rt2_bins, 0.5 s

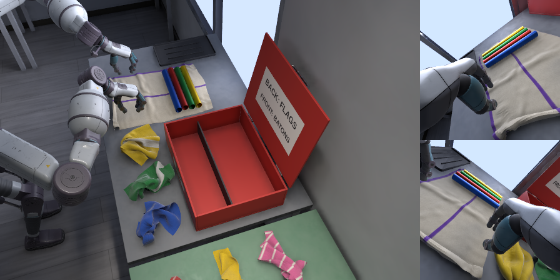R 663 -64 80, 1 0 -100, 100 1 1, 36, tips 21 30 153, 30 86 155, 6 87 155. L 687 197 77, 1 1 -100, -100 0 -1, 36, tips 21 -29 153, 30 -86 155, 6 -86 155. Base. Camera 635 -1239 1254, 20 59 -78, 95 -32 0

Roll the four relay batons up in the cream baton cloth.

0 189 127 141 128 128 128 177 128 128 128 128 128 128 128 128 128 186 126 142 128 128 128 178 128 128 128 128 128 128 128 128 128 128 128 128
